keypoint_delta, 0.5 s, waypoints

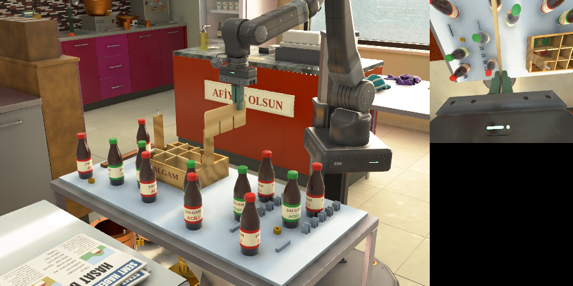R 64 387 1396, 0 100 -1, -74 1 68, 4. Base. Camera 724, -1 34 94, 100 2 0

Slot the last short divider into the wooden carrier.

R420485665496500505502500499 B500500500
